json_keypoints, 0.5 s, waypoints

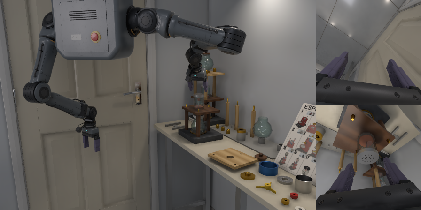R 411 -356 1081, 50 0 -86, 0 100 0, 71. L 200 214 746, 0 0 -100, 34 94 0, 94. Base. Camera -1134 -755 1357, 90 37 -22, 38 -93 -2
{"right": {"points": [351.1, -356.1, 1185.1, 411.5, -401.8, 1081.5, 411.5, -310.5, 1081.4]}, "left": {"points": [199.7, 214.2, 866.3, 219.0, 268.0, 746.4, 180.0, 160.8, 746.3]}, "base": [0.0, 0.0, 0.000]}

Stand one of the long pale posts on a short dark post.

{"right": {"points": [383.1, -401.9, 1194.8, 439.3, -447.4, 1088.7, 439.3, -356.0, 1088.8]}, "left": {"points": [199.9, 214.5, 866.4, 219.2, 268.3, 746.4, 180.3, 161.2, 746.3]}, "base": [-0.1, -0.1, 0.000]}
